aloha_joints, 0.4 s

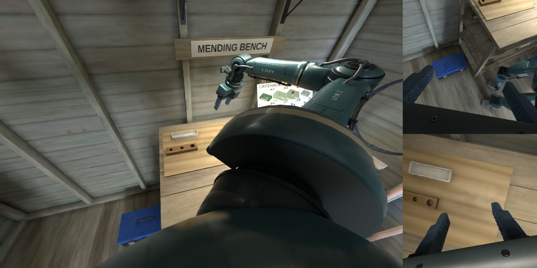R joints 71 113 -73 100 -85 68 6, 312 -626 250, 32 -10 -94, -30 -95 0, 67. L joints 40 78 -19 119 -60 79 -39, 377 246 345, 16 -67 -73, -98 -20 -2, 110. Torso joints 483. Base. Head -57 41. Camera 75 -71 578, 41 -63 -66, -84 -54 0
[0.703, 1.357, -0.329, 2.085, -1.053, 1.385, -0.688, 1.00, 1.234, 1.967, -1.282, 1.737, -1.481, 1.183, 0.100, 0.61, 0.483, 0.000, 0.000, 0.000, -0.997, 0.720]

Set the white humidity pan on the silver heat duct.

[0.704, 1.355, -0.330, 2.084, -1.054, 1.386, -0.687, 1.00, 1.205, 1.687, -1.281, 1.552, -1.416, 1.172, -0.328, 0.61, 0.482, 0.000, 0.000, 0.000, -0.997, 0.720]
